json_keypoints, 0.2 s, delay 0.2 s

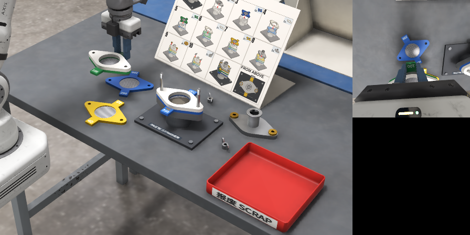R 516 -67 117, 0 0 -100, -6 -100 0, 25. Base. Camera -645 -1010 978, 68 44 -59, 56 -83 2
{"arm": {"points": [516.2, -66.2, 236.5, 517.7, -44.1, 116.4, 515.0, -89.1, 116.6]}, "base": [0.0, 0.0, 0.000]}

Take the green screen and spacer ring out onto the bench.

{"arm": {"points": [517.4, 18.2, 182.6, 517.7, 29.1, 62.7, 516.2, 8.1, 62.6]}, "base": [0.1, 0.0, 0.000]}
